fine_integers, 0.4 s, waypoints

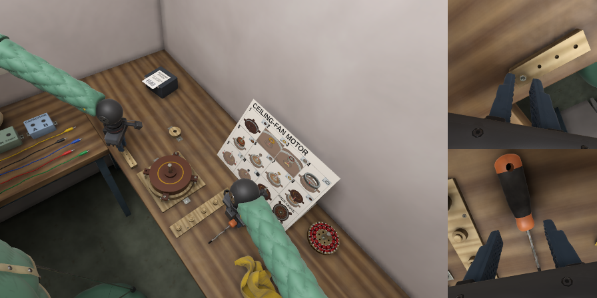R 679 -35 883, 0 0 -100, 1 -100 0, 52. L 493 471 871, 0 0 -100, -69 -72 0, 20. Base. Camera 370 -218 1801, 41 40 -82, 79 -60 10
67902,-3472,88304,-31402,-185,36,5161,49271,47112,87100,-29132,11679,45,1975,0,0,0

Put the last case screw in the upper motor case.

67874,-3466,88332,-31402,-186,32,5161,49283,47175,85527,-29112,11663,23,1975,0,3,8
